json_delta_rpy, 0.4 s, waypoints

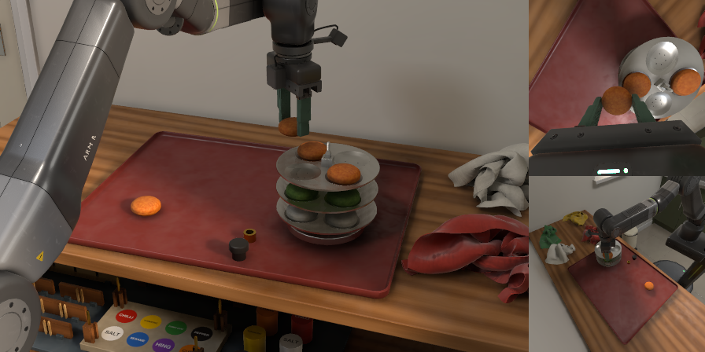R 298 653 176, 2 2 -100, 66 -75 0, 53. Base. Camera 502 -521 702, -19 86 -47, 98 21 -1

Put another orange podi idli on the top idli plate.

{"arm": {"position": {"x": 93.5, "y": -16.8, "z": -4.8}, "rotation": {"roll": -0.2, "pitch": 0.2, "yaw": -0.7}, "grip": 0.47}, "base": {"forward": -0.2, "left": -0.1, "turn_left": 0.0}}
